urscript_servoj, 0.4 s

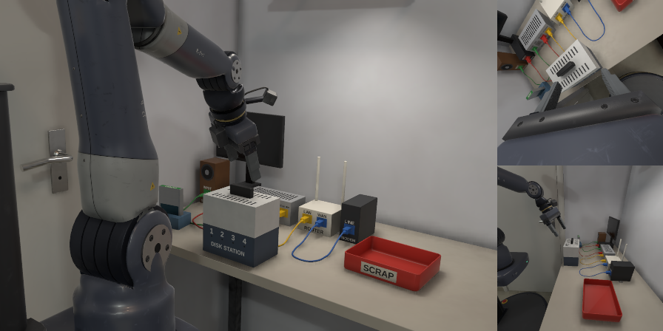R joints -9 -2 110 -1 42 34, 436 56 236, 49 7 -87, -36 -90 -27, 80. Torso joints 445. Camera -370 -500 460, 81 54 -23, 56 -83 3
servoj([-0.1525, -0.0282, 1.9141, -0.0124, 0.7408, 0.5998])
rq_move(70)
set_torso([0.445])

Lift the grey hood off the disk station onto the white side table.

servoj([-0.3230, 0.1190, 1.8299, -0.2562, 0.7326, 0.5716])
